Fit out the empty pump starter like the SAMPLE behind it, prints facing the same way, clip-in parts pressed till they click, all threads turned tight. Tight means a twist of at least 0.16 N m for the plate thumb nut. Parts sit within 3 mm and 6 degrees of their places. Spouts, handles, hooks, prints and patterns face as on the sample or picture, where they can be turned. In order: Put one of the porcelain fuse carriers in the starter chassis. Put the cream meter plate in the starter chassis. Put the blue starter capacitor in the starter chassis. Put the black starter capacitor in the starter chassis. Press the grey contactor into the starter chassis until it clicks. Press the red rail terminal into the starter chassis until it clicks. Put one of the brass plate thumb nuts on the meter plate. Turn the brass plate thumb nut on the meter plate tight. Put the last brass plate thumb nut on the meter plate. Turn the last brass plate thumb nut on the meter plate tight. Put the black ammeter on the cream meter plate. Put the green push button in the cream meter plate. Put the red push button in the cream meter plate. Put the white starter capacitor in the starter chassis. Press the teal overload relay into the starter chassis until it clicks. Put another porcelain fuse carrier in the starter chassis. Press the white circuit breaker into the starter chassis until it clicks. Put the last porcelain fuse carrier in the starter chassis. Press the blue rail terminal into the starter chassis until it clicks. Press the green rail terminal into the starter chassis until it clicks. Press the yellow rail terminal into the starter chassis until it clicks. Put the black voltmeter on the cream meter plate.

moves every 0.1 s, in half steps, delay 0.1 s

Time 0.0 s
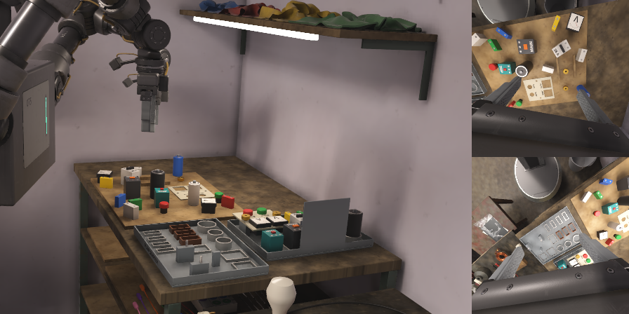C515 R453581611500600500496500600110e425491552 L442607727500600500496500600110e383524740

hold
R500496500 L500496500
R500484500e500484500 L500484500e500484500
R500470500e500468500 L499468498e500468500
R499456498e500456500 L499454498e500456500
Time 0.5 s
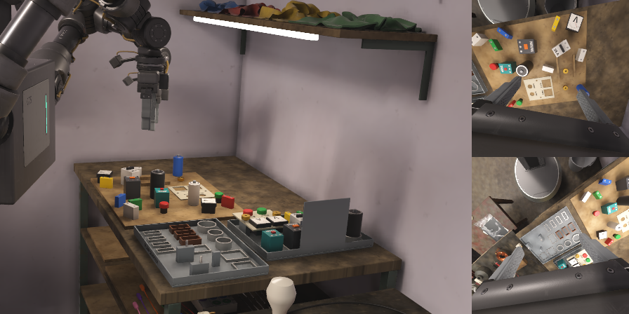C515 R453580612500600500496500600110e424490552 L442606727500600500496500600110e383523740

R498446497e496454498 L499446498e499452498
R499444498e496452498 L500446500e498450497
R500452500e497454500 L500452500e499452498
R500458500e501456502 L500458500e500456500
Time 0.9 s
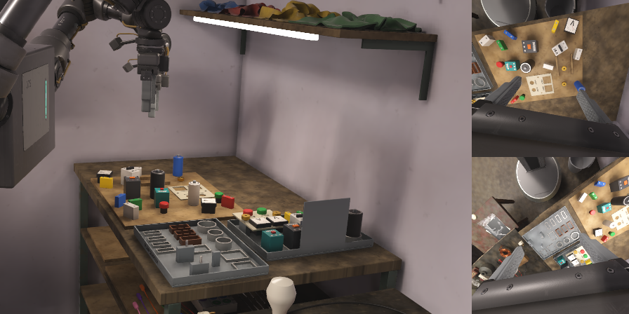C515 R453568611500600500496500600110e424480551 L441594727500600500496500600110e383513740

R500458500e500456500 L500456500e500456500
R500456500e500456500 L500454500e500456500
R502456499e500456500 L500456500e500458500
R500456497e500456500 L499456498e501456502
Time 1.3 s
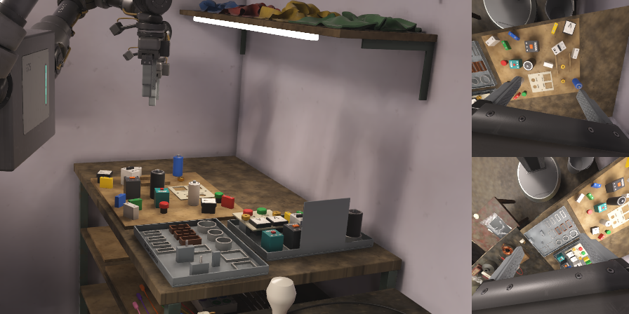C515 R453561612500600500496500600110e424471551 L442587727500600500496500600110e383504740

R499458498e503456500 L499460498e501458502
R500466500e506458501 L502466499e502460503
R500478500e507470502 L500478500e502472503
L500492500
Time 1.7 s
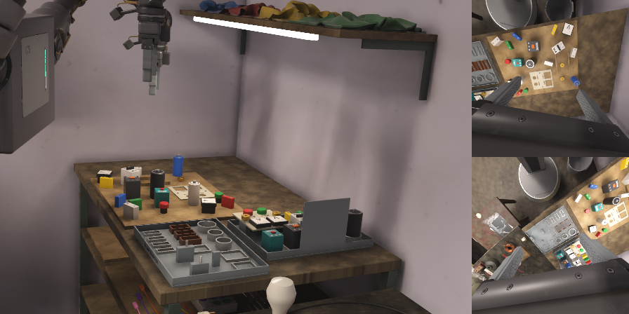C515 R453552611500600500496500600110e424462551 L442578727500600500496500600110e383495740

hold
hold
hold
hold
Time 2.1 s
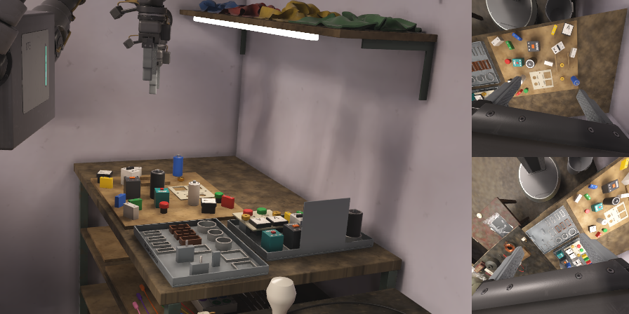C515 R453551611500600500496500600110e425461552 L442577727500600500496500600110e383494740

hold
hold
L497502502500498500500
L493506508499496498500
L488510514499494498500
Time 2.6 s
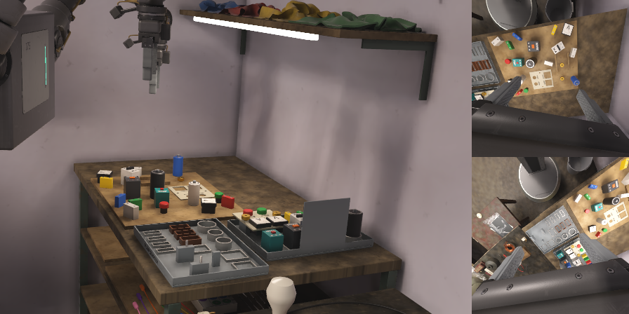C515 R453551611500600500496500600110e425461552 L441577727500600500496500600110e383494741

L483514518496492498500e477516510
L482518519496488498500e473516511
L479524518495486496500e468524514
L479530518495486496500e468532517
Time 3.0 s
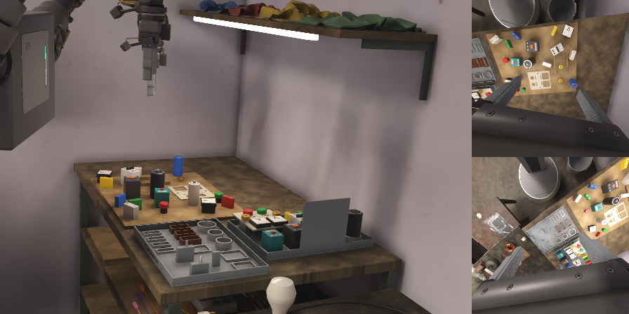C515 R453551611500600500496500600110e425461552 L438580730501600498490502599110e378497743

L478538517493486498500e467542520
L476544515490486497500e469546519
L477550510490486497500e469550519
L480556503490488497500e473556518
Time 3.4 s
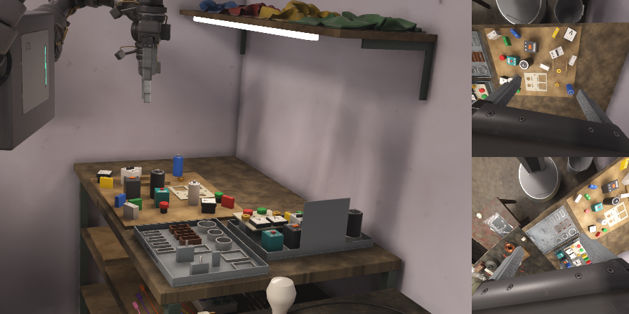C515 R453551611500600500496500600110e425461552 L434588734504600493480508598110e372505747

L482564493489488498500e479564518
L488568484487490500500e486568518
L495570476487492500500e496572515
L501572469487496500500e501574514
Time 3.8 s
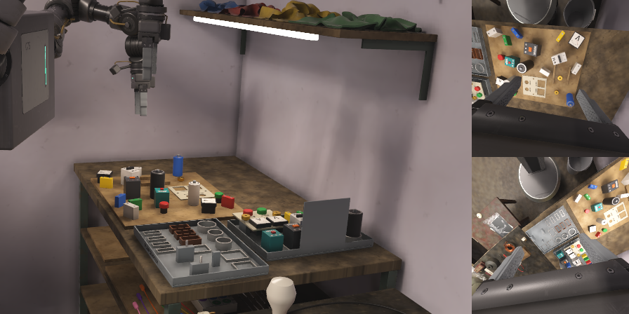C515 R453551611500600500496500600110e425461552 L430600733506599485472516595110e367518750

L508570461488498501500e514572512
L512566453488502501500e526570508
L517564447491504502500e535566506
L523560445493508500500
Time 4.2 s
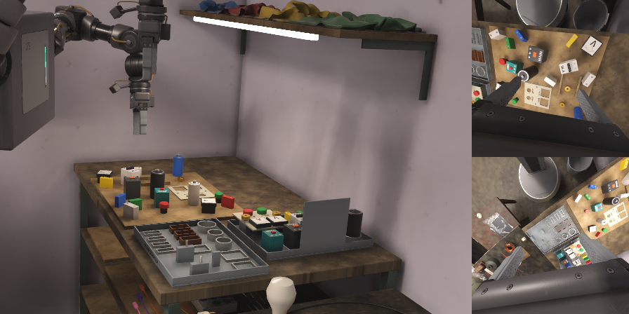C515 R453551612500600500496500600110e425461552 L431615726506597476470524592110e369533753

L523554445495510504500
Re501500502 L526548445497510502500e558542497
L530538450501512502500e562532496
L533532455504514499500e565520493
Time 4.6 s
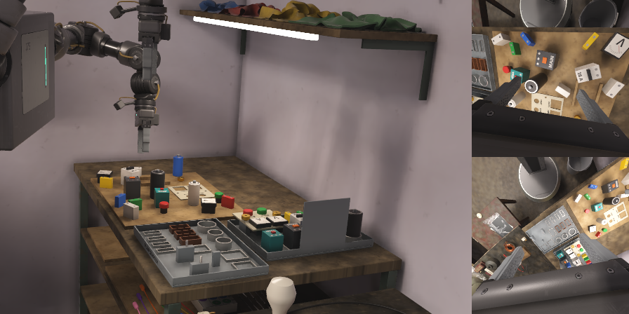C515 R453551611500600500496500600110e425461552 L436626715503596472475528593110e379543753

L530528460508516501500e568508491
L527520469508516501500e564500489
L528512477510516500500e559492488
L525508486513514500500e558488487
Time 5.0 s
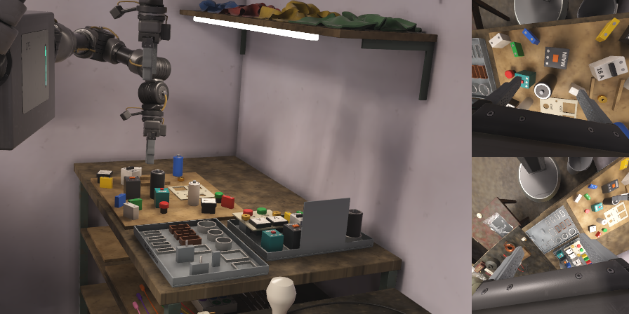C515 R453551611500600500496500600110e425461552 L443632707500597476485524596110e392546751

L524504495514512499500e550480487
L521500502516510498500e546478488
L519496506516510498500e539476488
L519494508514508499500e537474489
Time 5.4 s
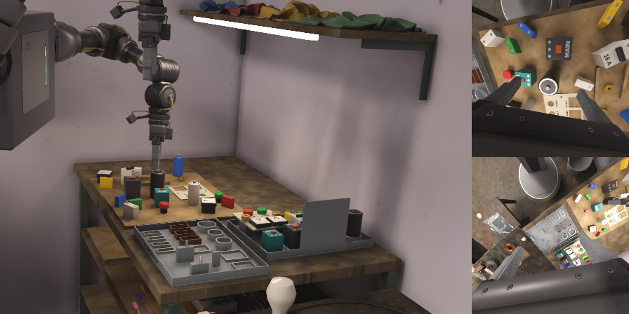C515 R453551611500600500496500600110e425461552 L448633705499599486494514599110e403542748

L517494512513508498500e529472488
L514492515512506499500e523474490
L511492512512504499500e520480493
L508492511509502498500e516484491
